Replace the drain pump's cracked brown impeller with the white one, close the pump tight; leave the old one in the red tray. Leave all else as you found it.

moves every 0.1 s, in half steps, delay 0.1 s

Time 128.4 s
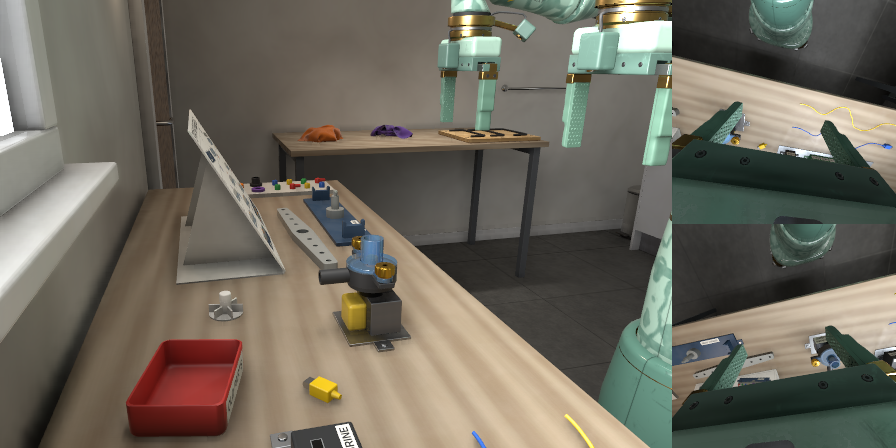C518 R551524463500600501525501403110e616470495 L574523393499600499525499403110e646469380

hold
L498498499
L491496495499502504500e497500484
L480492490499504510500e493500462
R500498500 L472486483500506515500e488496440
L469484478499510516500e481490419
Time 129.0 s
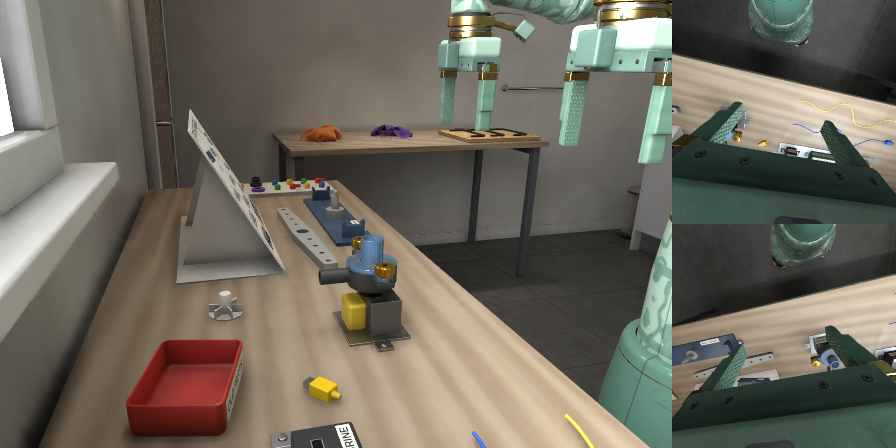C518 R551524464500600501525501403110e616470495 L571522392495600499523500403110e644469373

L474486471500512515500e479482399
L487492462500512513500e480472385
L504498453502510507500e483458375
L525506439502506501500e488446372
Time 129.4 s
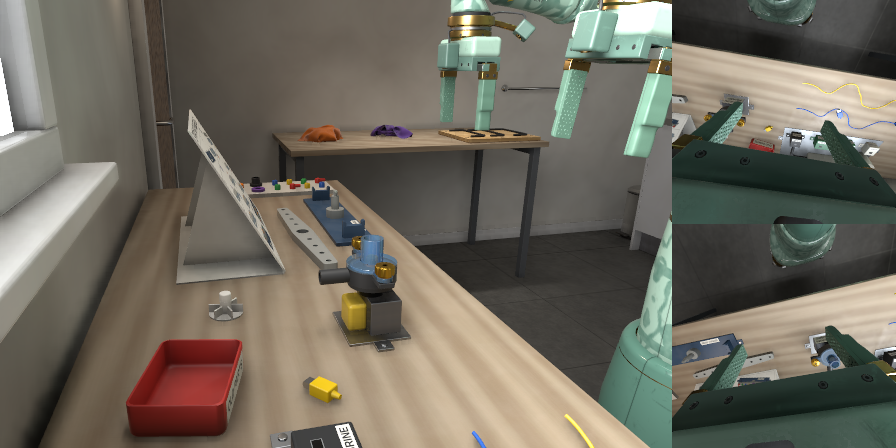C518 R550524464500600501525501403110e616470495 L566520385484599499515501401110e640463350

L544510426502502492500e495436377
L560514416502496486500e502430387
L569512415503490484500e510428402
L570510417501486484500e513432418
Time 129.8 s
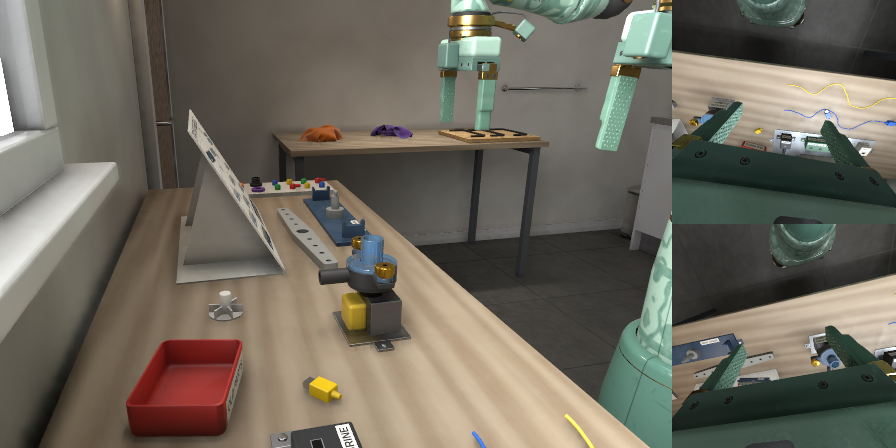C518 R551524463500600501525501403110e616469495 L576522370490599500515501401110e640449327

L562506429500486485500e513442437
L550502447502488488500e512458456
L531500468500492492500e508474475
hold
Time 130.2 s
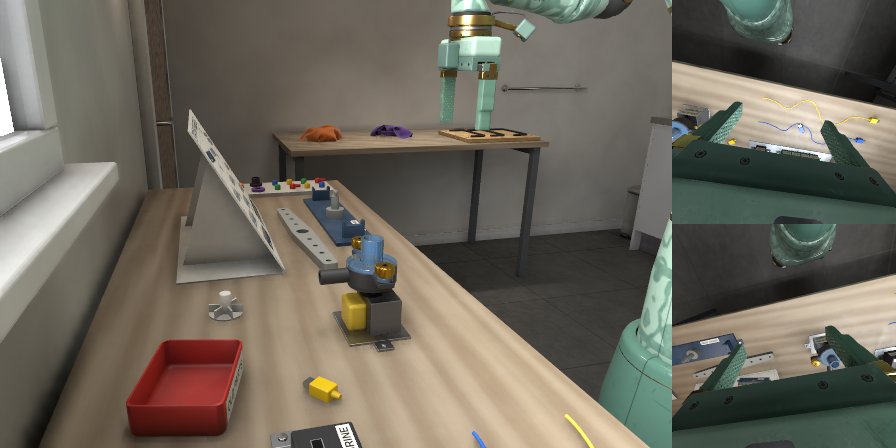C518 R551524463500600501525501403110e616470495 L588523356499600500524500403110e643440317

L503500499
hold
hold
hold
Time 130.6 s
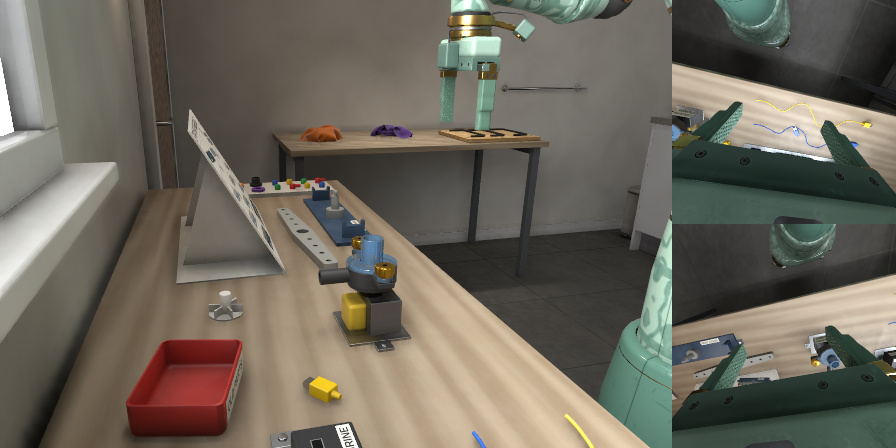C518 R551524464500600501525501403110e616469495 L589524356500600500525500403110e643440317

Re485496529
Re467490559
Re454482574
Re448474572
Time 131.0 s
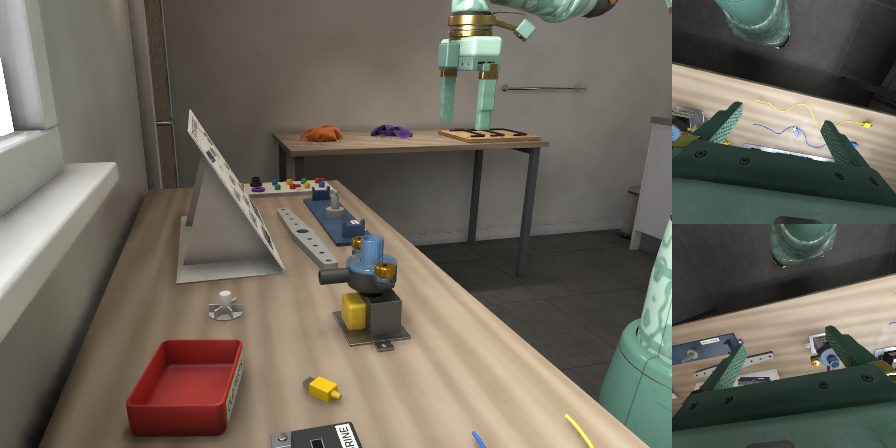C518 R550524463499600501525501403110e610468504 L589524356500600500525500403110e643440317

Re444468566
Re442462559
Re440458552
Re439454546
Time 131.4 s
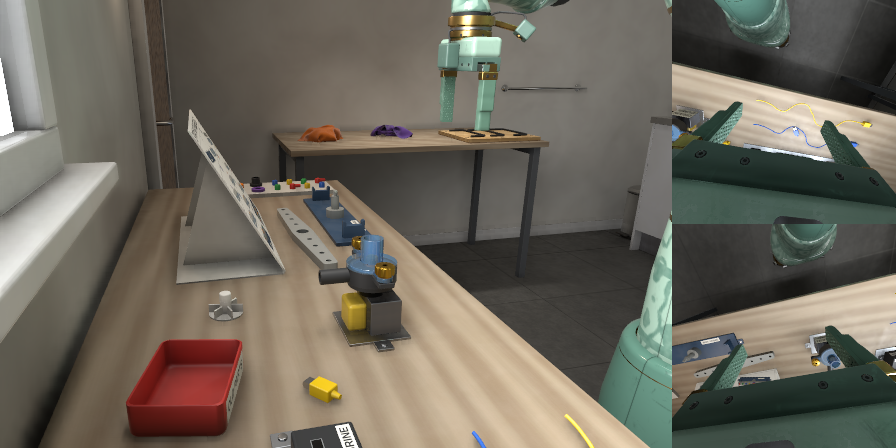C518 R550524463499600501525501403110e598460517 L589524355500600500525500403110e643440317

Re440452538
Re440450530
Re443450522
Re445450516
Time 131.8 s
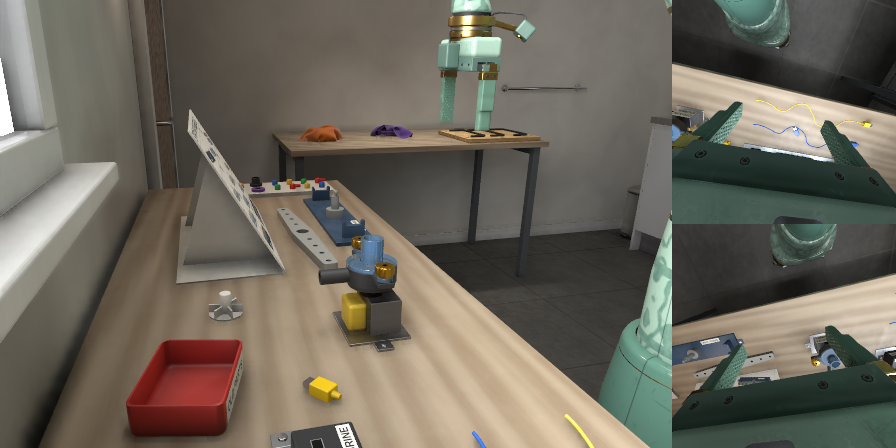C518 R550524464499600501525501403110e586450523 L589524356500600500525500403110e643440317

Re449452509
hold
hold
hold
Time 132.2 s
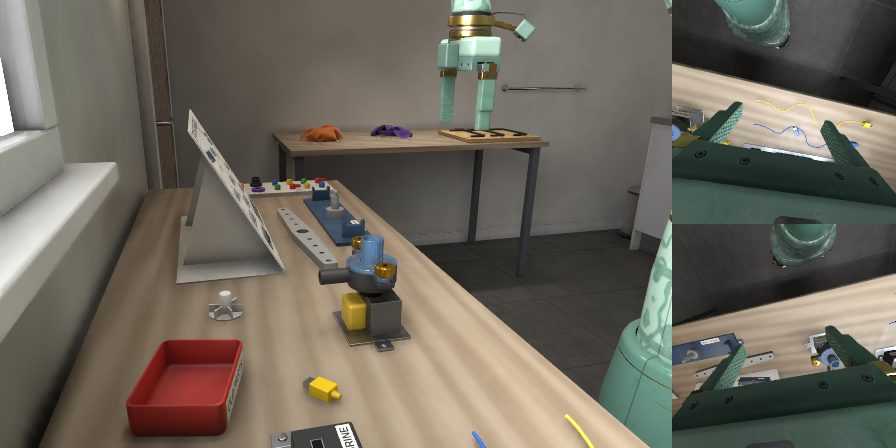C518 R550524463500600500524501403110e580444524 L588524356500600500525500403110e643440317

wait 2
L500498500
hold
R502498501e492500504 Le501504496
Re492504506
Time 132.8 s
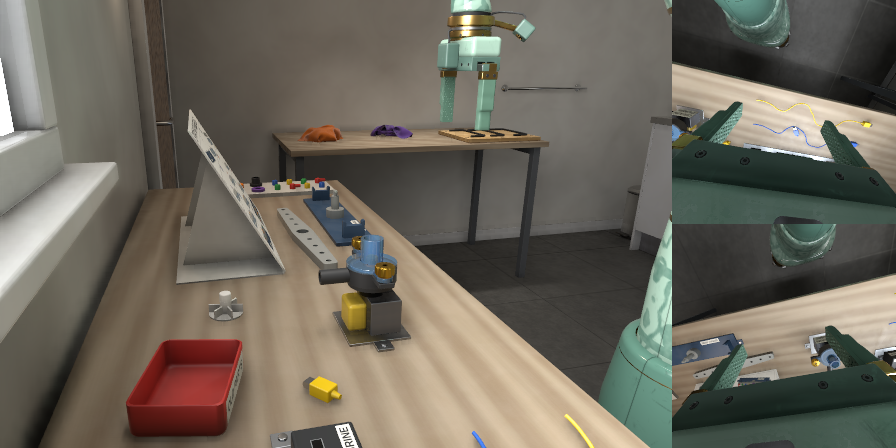C518 R551524463500600500525500403110e579444525 L588523356500600500525500403110e643440316

hold
Re497508503 Le500506494
Re496512505 Le500510494
Re496514507 Le500514492
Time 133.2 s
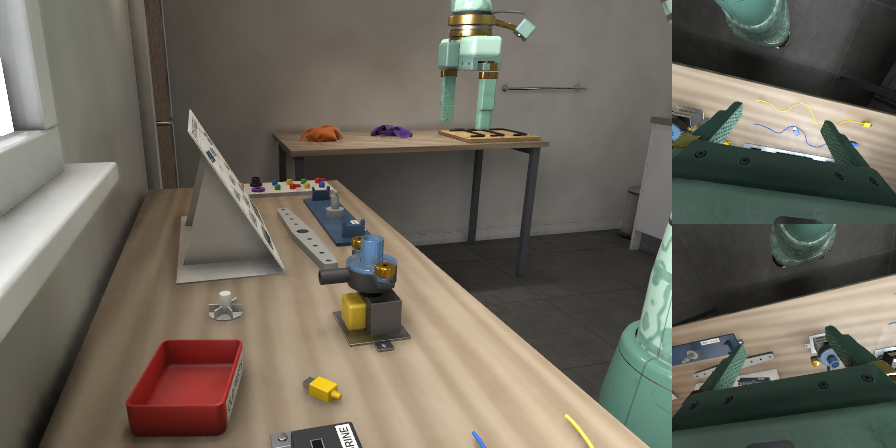C518 R551524464500600500525501403110e579446526 L589523356500600500525500403110e643442315

Re494514506 Le500512492
Re494514506 Le500514492
R500498500e494516506 Le500514492
Re494518506 L500498500e500516492
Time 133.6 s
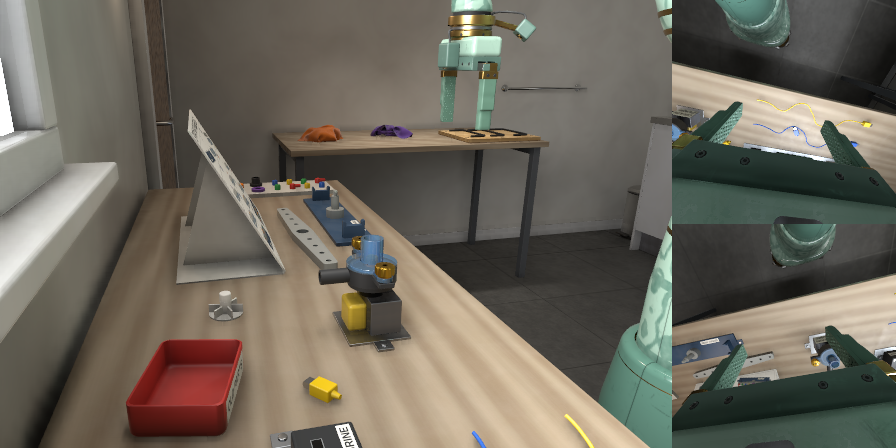C518 R551524464500600500525500403110e577449527 L589523355500600500525500403110e643445313

Re494518506 Le501518490
Re491518508 Le499518489
Re491520508 Le499518489
Re491522508 Le499520491
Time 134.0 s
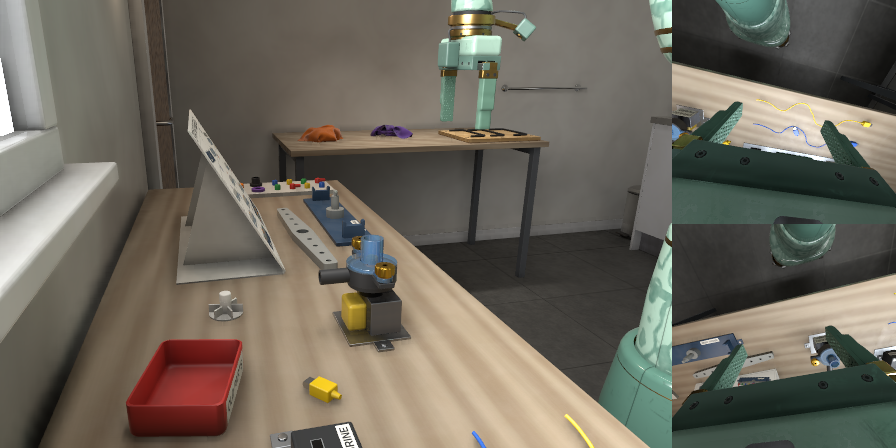C518 R551524463500600500525500403110e576453529 L589523355500600500525500403110e643449311

Re492522506 L500498500501498498500e499522491
Re492522506 Le499522491
Re490522505 L500498500500500500500e497522491
Re489522507 Le497522489
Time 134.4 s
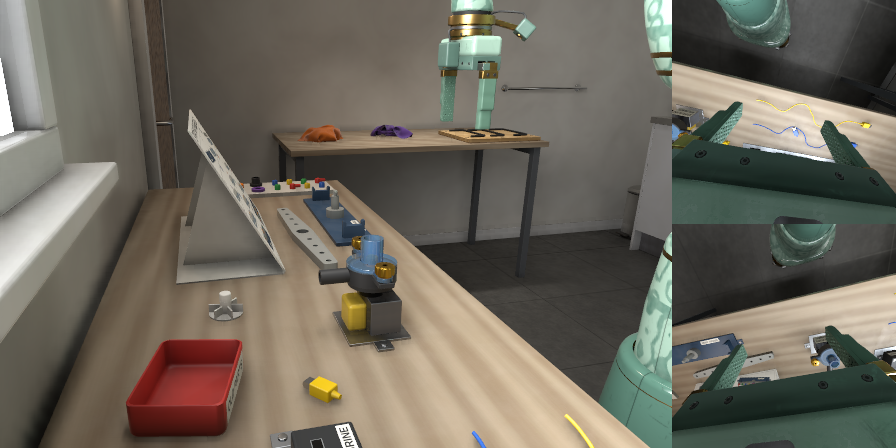C518 R551523463499600500524500403110e574457531 L588523355500600500525500403110e642453309

Re490522505 Le497524491
Re490522505 Le496524492
R499498502e490522505 Le496522492
Re488522505 L500500500e494522492
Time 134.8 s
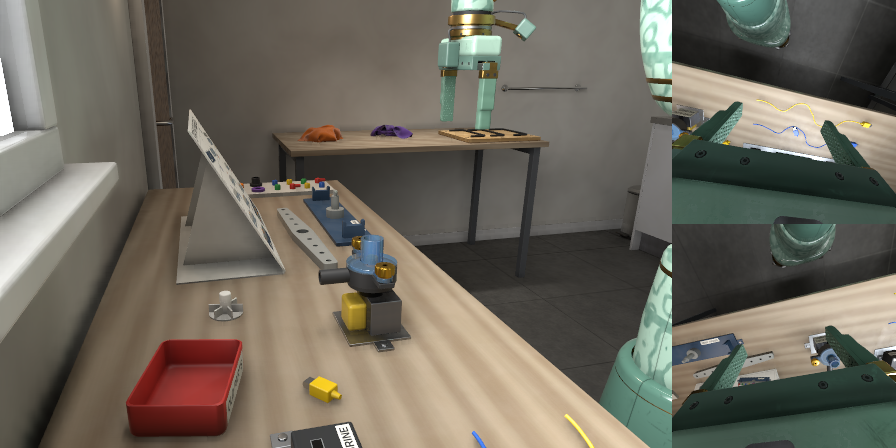C518 R551524463499600500525500403110e572462532 L589523355500600500525500403110e642458307

Re489522503 Le494524492
Re489522503 Le494524492
Re487520502 Le494522492
Re487520502 L500498500e494524492
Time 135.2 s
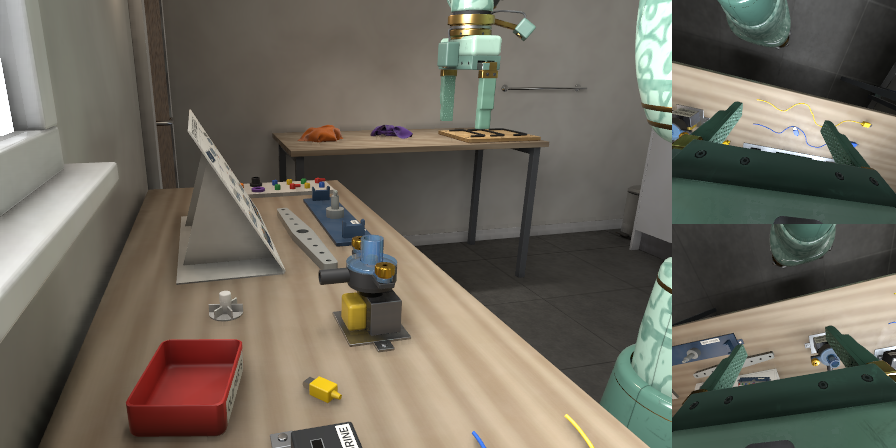C518 R551523464499600500524500403110e570467533 L589523355500600500525500403110e641463305

Re487520502 Le494524494
Re487520500 L499500502e494524494
Re487520500 Le494522494
Re487518500 Le494522494
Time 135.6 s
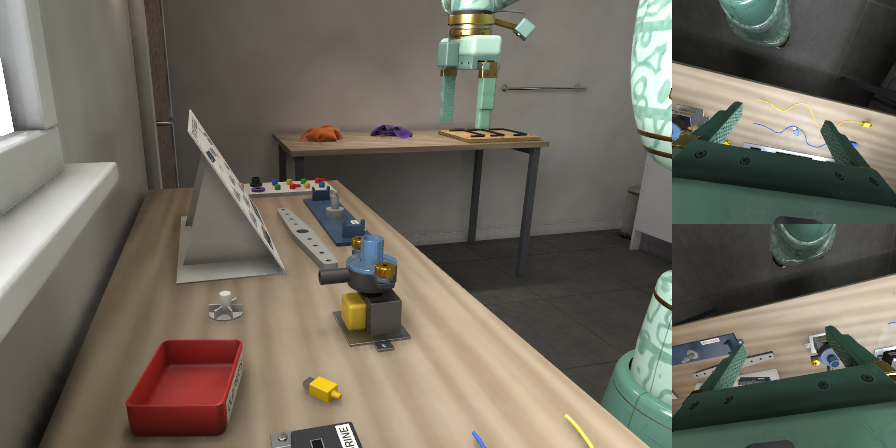C518 R551523463499600500524500403110e567471534 L589523356500600500525500403110e640468304

Re487518500 Le494520494
Re487518500 Le492520493
Re487518500 Le492522493
Re487518500 Le491522495
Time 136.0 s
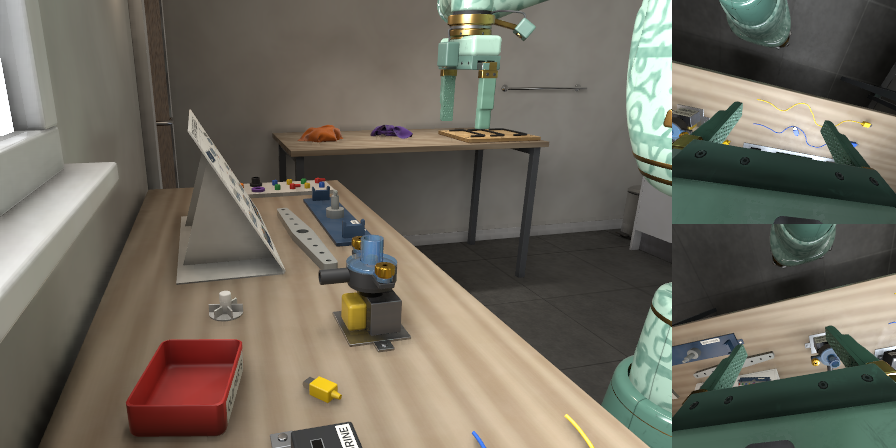C518 R551523463499600500524500403110e565475534 L589523355500600500525500403110e638473303

Re488516498 L500498500e491522495
R500500500e488514498 Le491520495
Re488514498 L500500500e491520495
Re488516498 Le491520495
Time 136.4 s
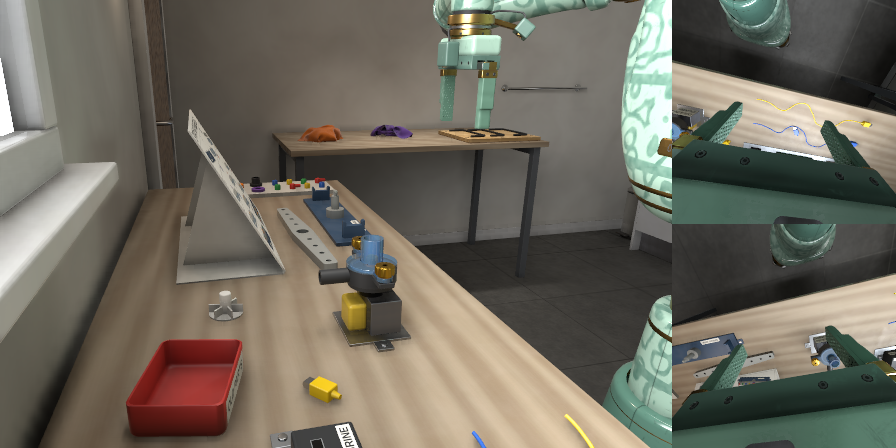C518 R551523463499600500524500403110e563478534 L589523355500600500525500403110e636477302

Re488516498 Le491520495
Re488514498 Le491520495
Re488514498 Le490520497
Re489514496 Le490518497
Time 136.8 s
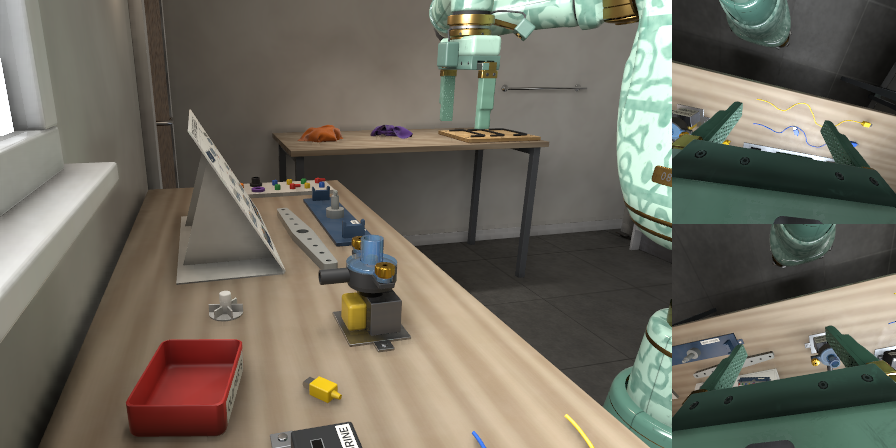C518 R551523463499600500524500403110e560481534 L589523355500600500525500403110e634481301

Re490514497 Le490518497
Re490512497 Le490516497
Re490512497 Le490516497
R499502502e490510497 Le492516498
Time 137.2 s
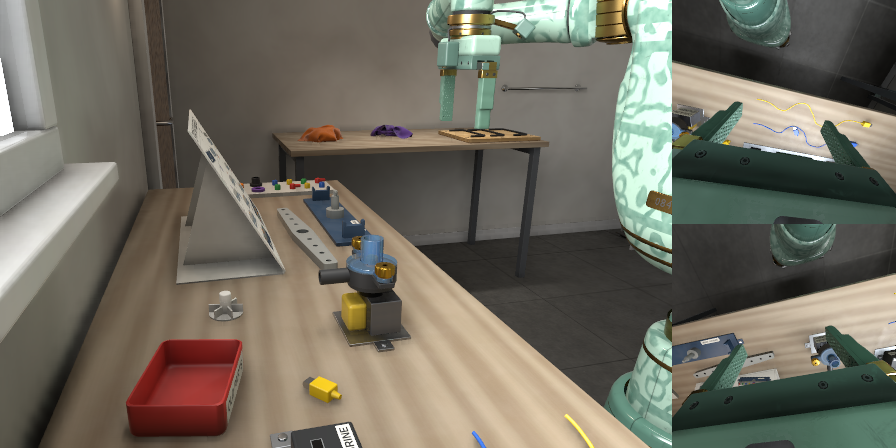C518 R551523463499600500524500403110e558484533 L589523355500600499525500403110e632485300

Re492508498 Le492512498
hold
Re495508496 Le494510498
Re495508496 Le494512498
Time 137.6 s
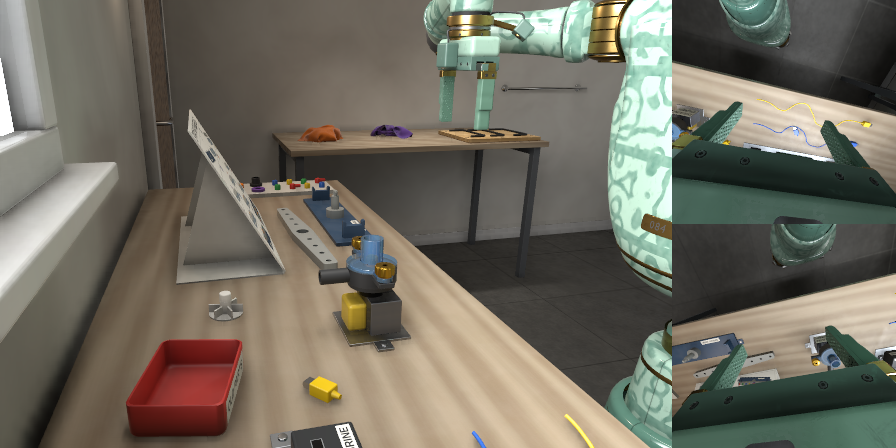C518 R550523464499600500524500403110e557485533 L589523355500600499525500403110e631486300

hold
Re495504496 Le496508499
hold
R502502501
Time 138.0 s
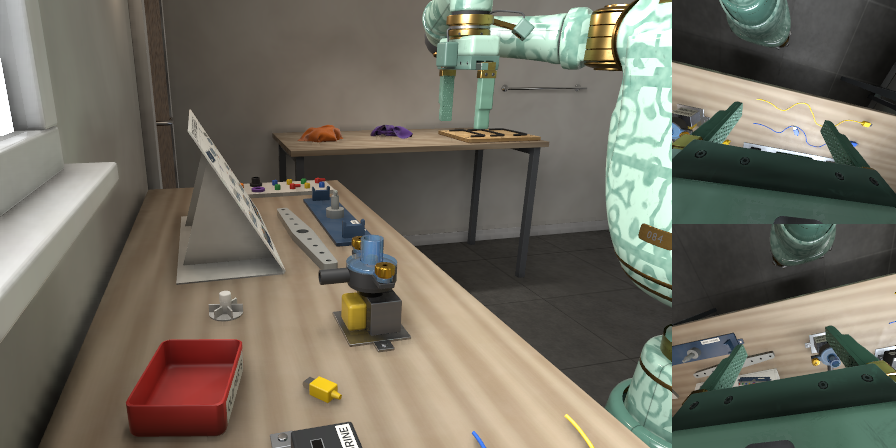C518 R551524464500600500524500403110e556487533 L589523355500600499525500403110e630489299

Re497502497 L498500499e498504499
Le499508497
hold
hold
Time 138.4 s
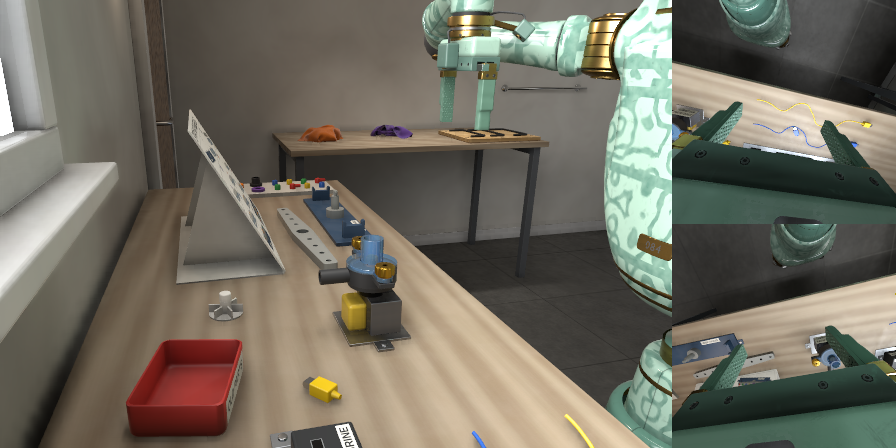C518 R550524464500600500524500403110e556487533 L589523355500600500525500403110e629489299

hold
R502502501502500501500
hold
R500500500
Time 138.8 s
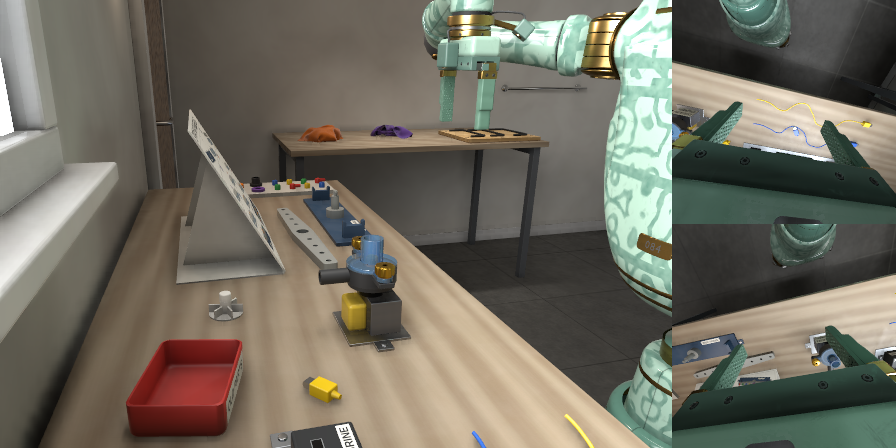C518 R551524464499600501524501403110e556487533 L589523355500600499525500403110e629489299

hold
B501499504
B506494514
B512488530
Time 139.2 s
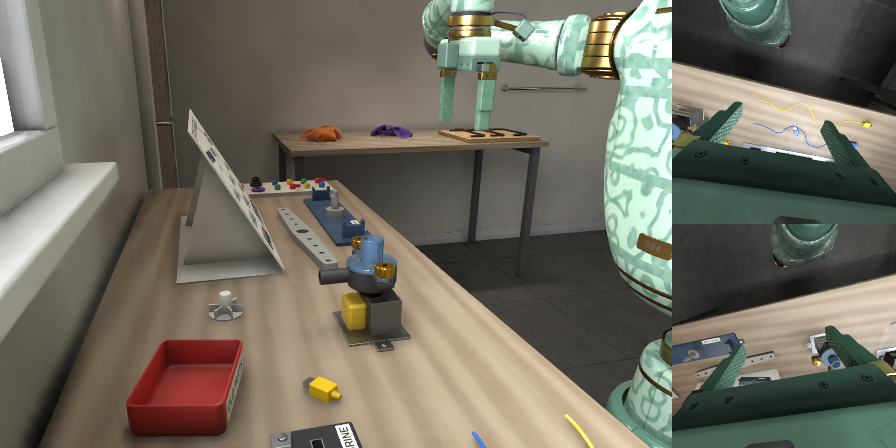C518 R550524463499600501525501403110e553487532 L589523355500600499526500403110e630489300

B518482545
L497500503 B522478556
B526475563
B527475566
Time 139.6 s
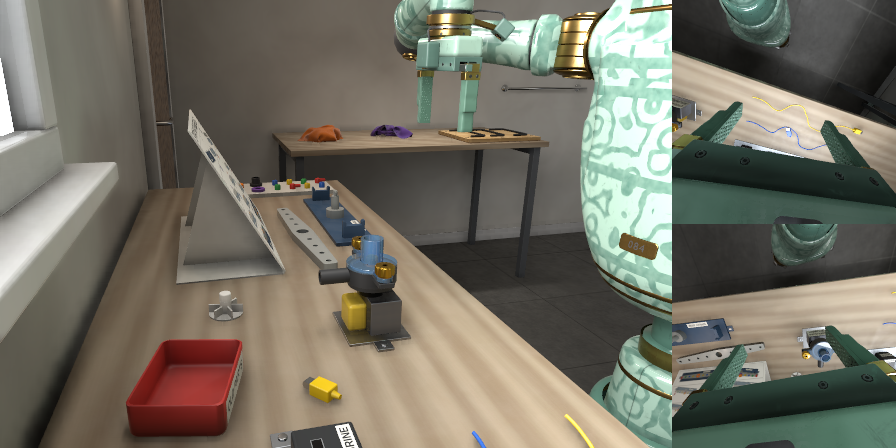C518 R537524454499600501538501408110e529487522 L591523353500600499539499408110e641489304

B527475565
B524477559
B520481549
B514486536
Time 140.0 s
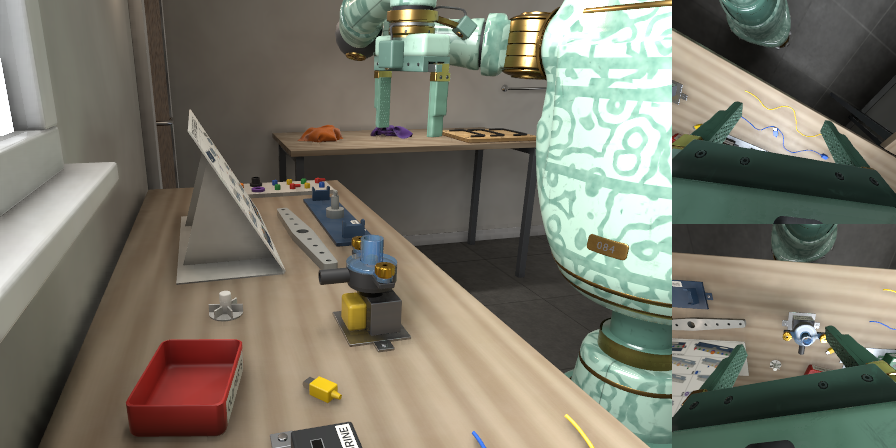C518 R522524440499600501554501416110e503487506 L593524350500600499555499416110e651489311

B508492521
hold
hold
hold
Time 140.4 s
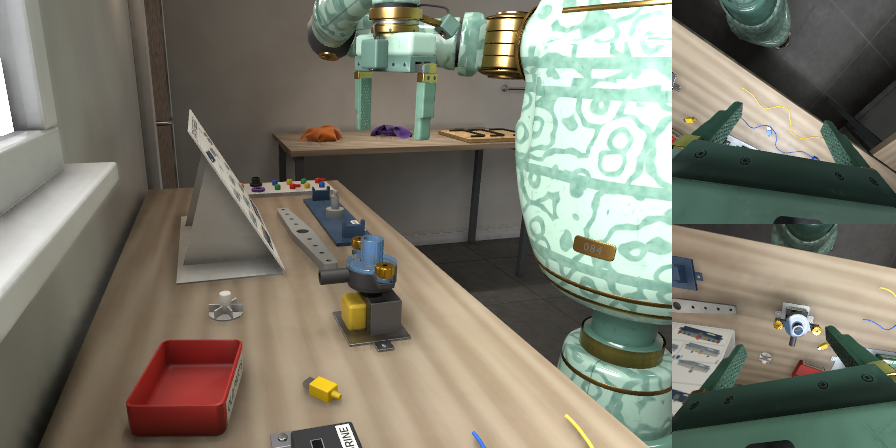C518 R519524435499600501559501419110e498487502 L595524349500600499559499420110e653489312

hold
hold
R492520501500516500460
R484544500500534500460
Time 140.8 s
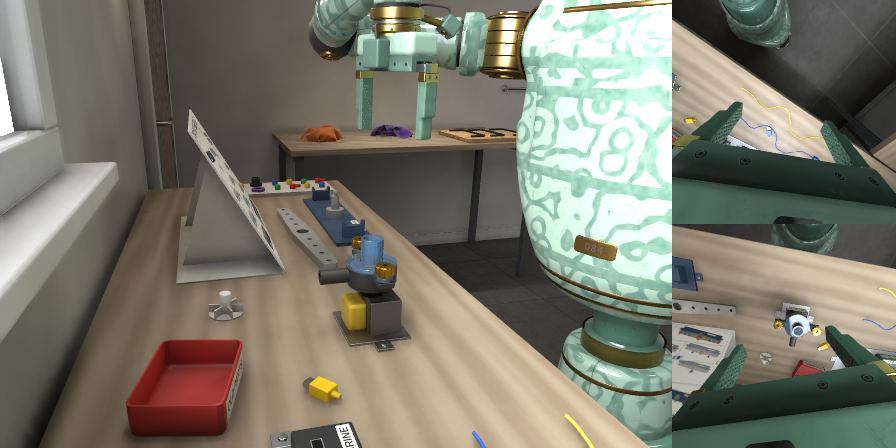C518 R519524435499600500558501418105e498487502 L595524349500600499559499419110e653489312

R475570503498540499460
R467586502498540499464
R465594502500540500500
R467592502499540502500e508560512
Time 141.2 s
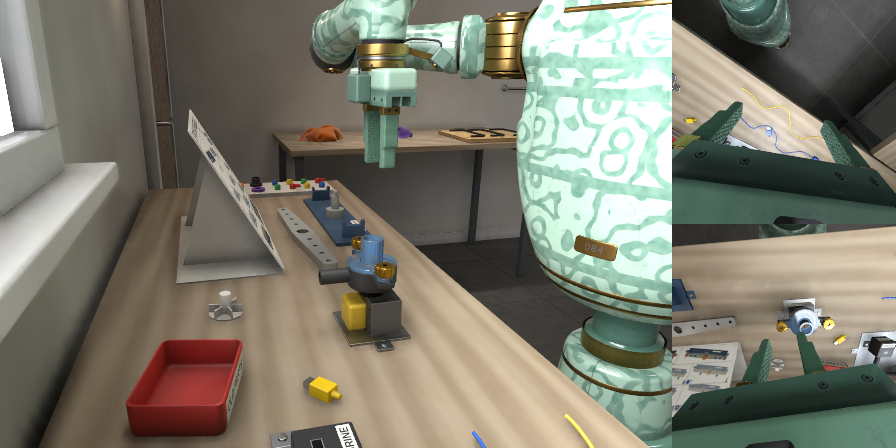C518 R513540436500600500532500405034e499497506 L595523349500600499559499419110e653489312

R476578501499542502500e507546513
R486558501500538500500e505530509
R494532501500524500500
hold
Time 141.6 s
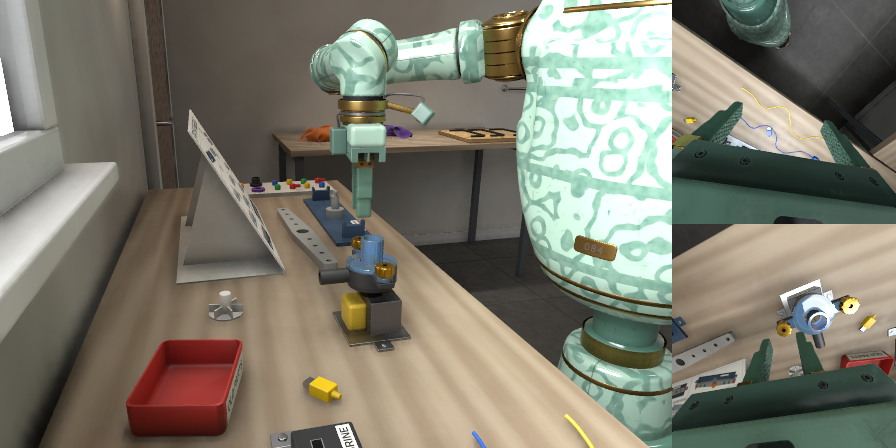C518 R508555436500600501505501400034e500504507 L595523349500600499559499419110e653489312

hold
hold
hold
hold
R500524500500530500500
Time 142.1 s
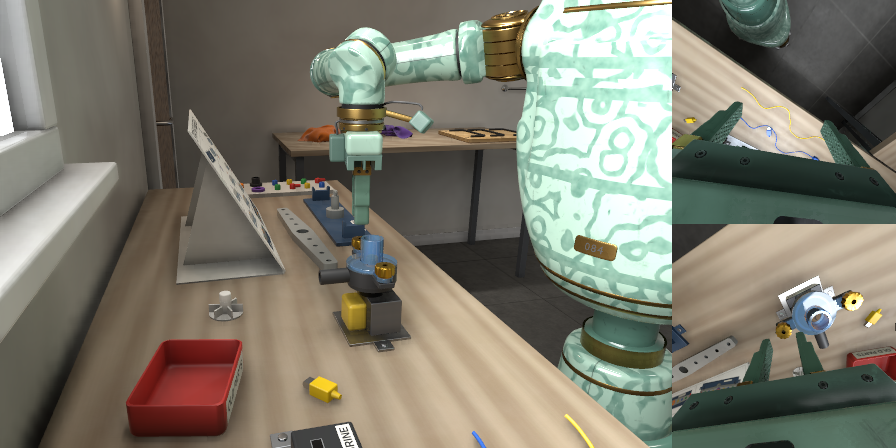C518 R509555436500600500503500400034e500504507 L595524349500600499559499419110e653489312

R500550500500556500500
R502552501499550502500
R502538501499530502500
R502518501500514500500
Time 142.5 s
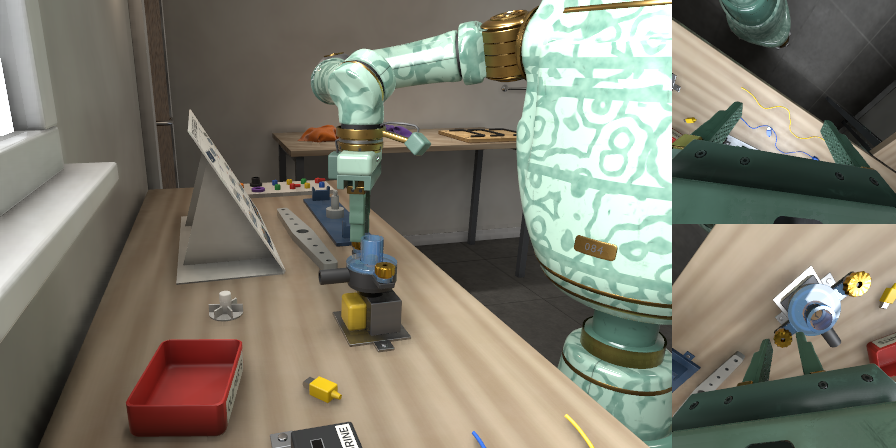C518 R508564436500600500473500404034e501508507 L595524349500600499559499419110e653489312

R502506501500504500466
hold
hold
hold
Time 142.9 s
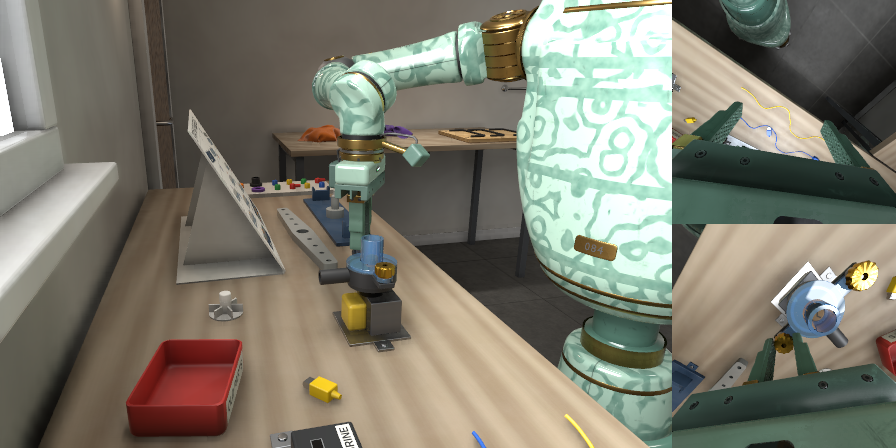C518 R509566436500600500470500405025e501508508 L595523349500600499559499419110e653489312

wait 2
R500498500498450499500
R500498500498402499500
R500498500499380502500
R500498500499378502500e504520501
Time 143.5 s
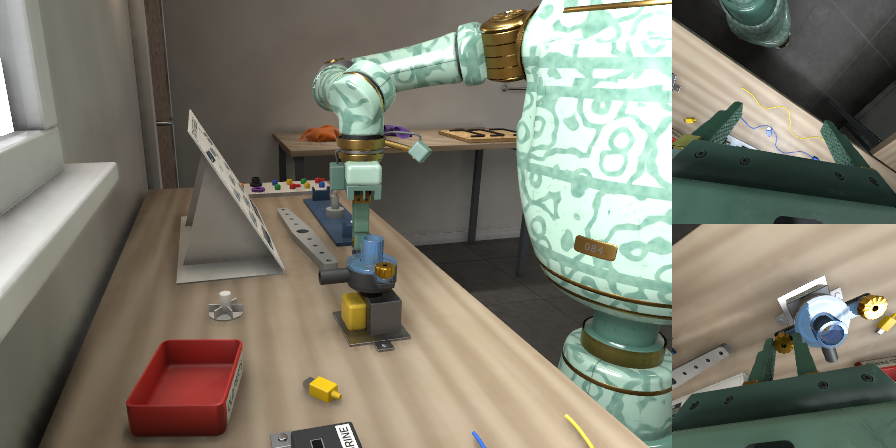C518 R509566436500600500525500403025e501510508 L595524349500600499559500419110e653489312

R500498500497376500500
R500498500498376499500
R500498500498378499500
R500498500497378500500
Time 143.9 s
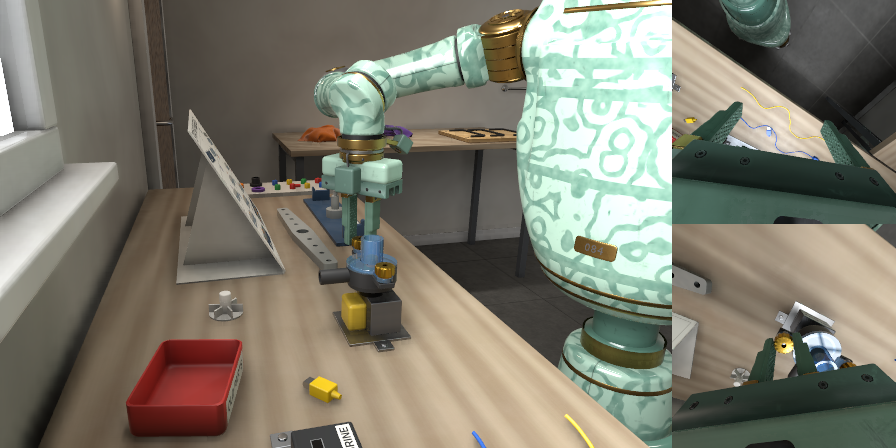C518 R509566436500600500591500459025e502514508 L595523349500600499559500419110e653489312

R499498502497378500500
R499498502500378500500e507522501
R499498502500378500500
R497498500499378502500
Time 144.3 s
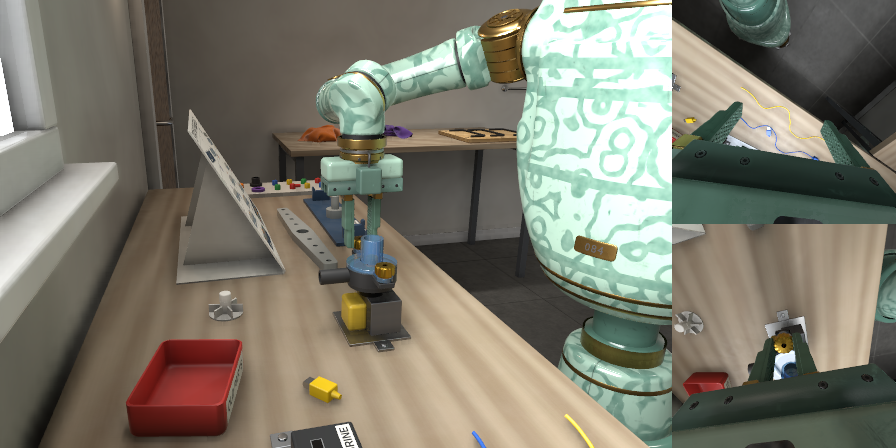C518 R509565436500600500589500546025e504518508 L595523349500600499559500419110e653489312

R497498500499378502500
R497498500499378502500e508524499
R497498500499378502500
R497498500497378500500
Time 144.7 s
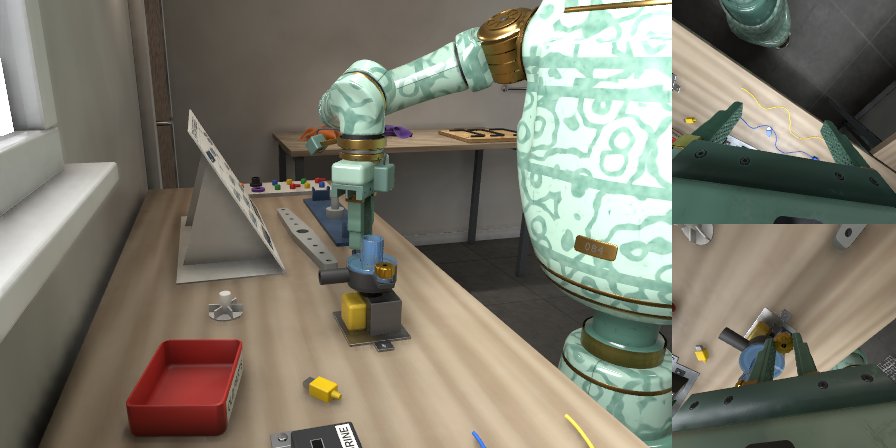C518 R509565436500600500521499598025e505522507 L595524349500600499559500419110e653489312

R497498500497378500500
R497498500497376500500e513528497
R497498500497376500500
R498498499497378500500
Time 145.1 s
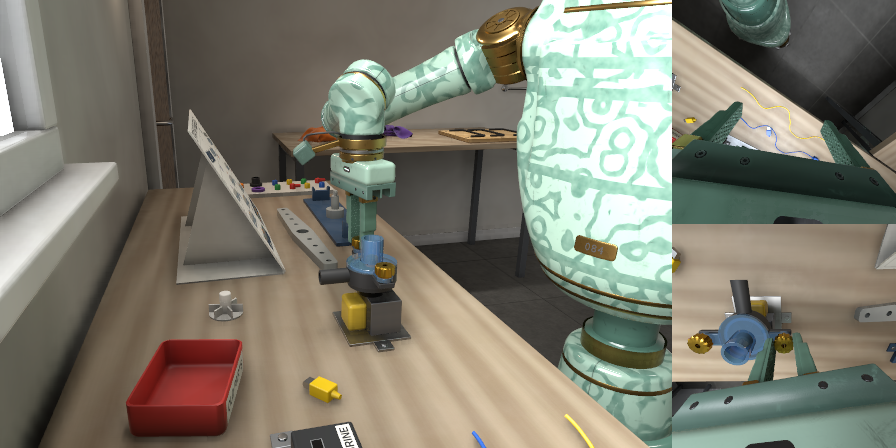C518 R509565436501600501436500577025e507527506 L595524349500600499559500419110e653489312

R498498499497378500500e515530494
R498498499497378500500
R498498499496378499500e510520498
R498498499496394499510
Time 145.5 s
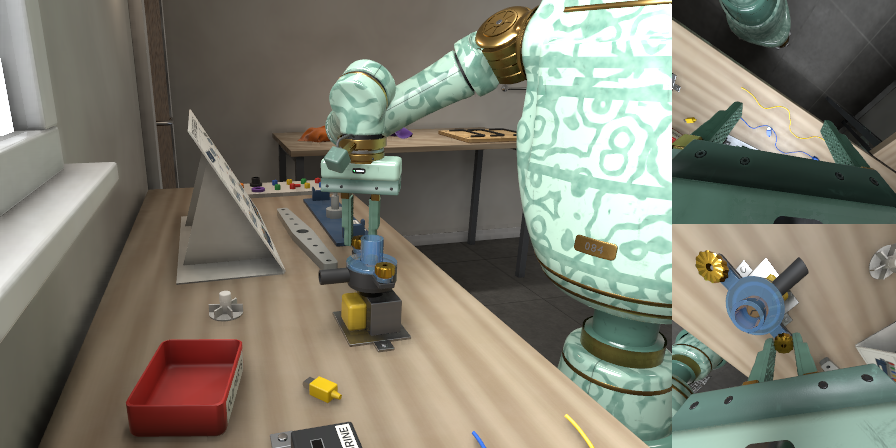C518 R509565436500600501400500499025e510532505 L595524349500600499559500419110e653489312

R498498499497476500507
R500500500500566500500
R502500501501614498500
R503498500501622498500e488474506
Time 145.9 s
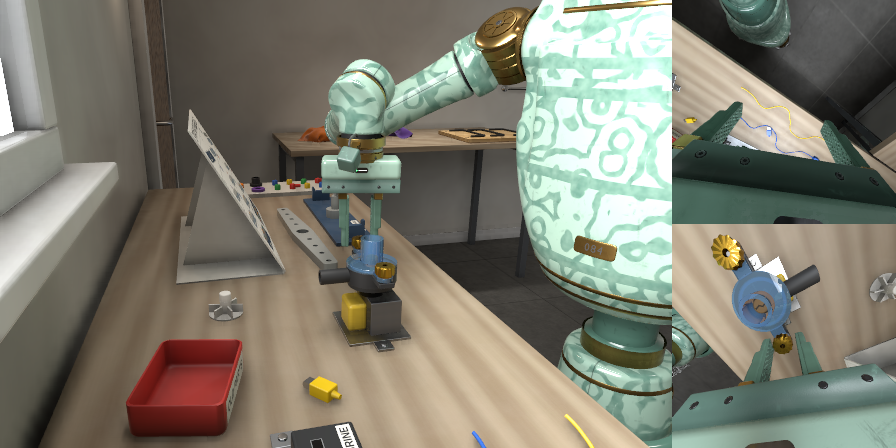C518 R508565436500600500403500523032e508529506 L595523349500600499559499419110e653489312

R500498500500622500500
R500500500500622500500
R502500501500624500500
R502498501500622500500e492478504
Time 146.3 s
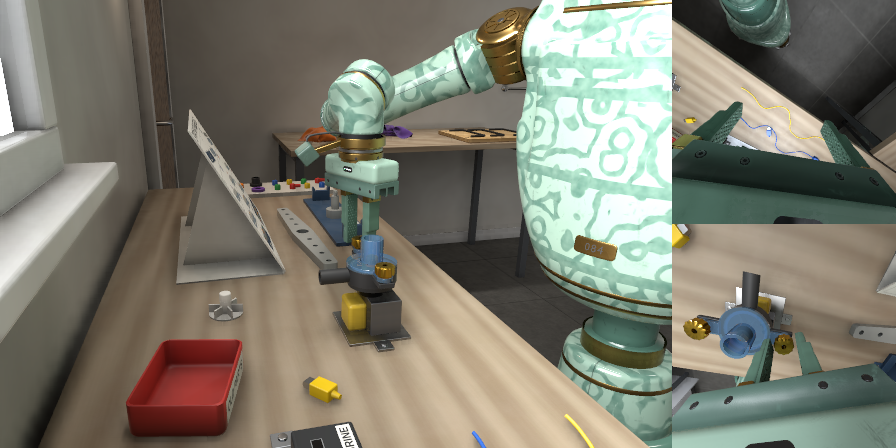C518 R509565436500600500457500590032e506523507 L595524349500600499559499419110e653489312

R500498500500622500500
R500500500501622498500
R500500500501622498500
R500498500500622500500
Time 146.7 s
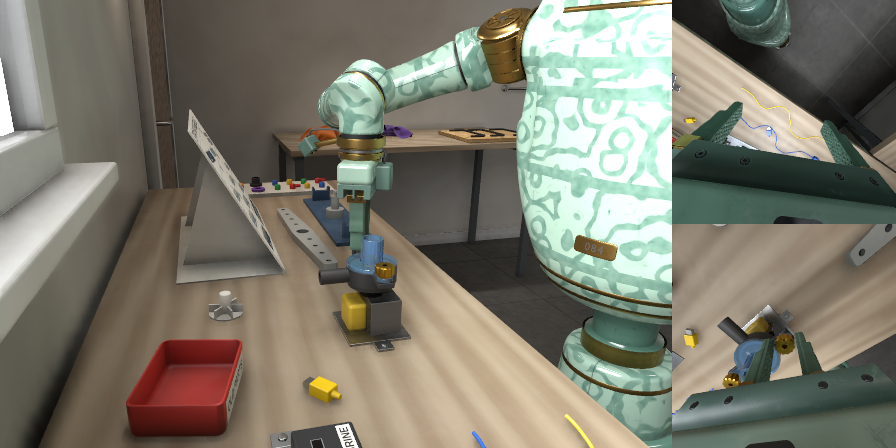C518 R508565436500600500543500590032e504519507 L595524349500600499559499419110e653489312

R502498501500622500500e496486502
R502498501501622498500
R502500501501622498500
R500498500500622500500
